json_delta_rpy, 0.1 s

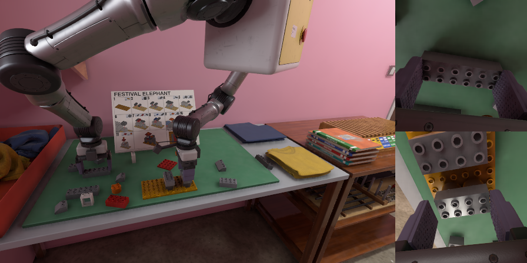R 175 90 71, 0 0 -100, 78 -62 0, 67. L 490 251 44, 0 0 -100, -60 -80 0, 89. Base. Camera -194 586 486, 51 -77 -38, -83 -56 4

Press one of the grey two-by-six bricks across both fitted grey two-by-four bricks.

{"right": {"position": {"x": -0.8, "y": -2.2, "z": 5.1}, "rotation": {"roll": -0.2, "pitch": 0.0, "yaw": 2.0}, "grip": 0.68}, "left": {"grip": 0.84}}
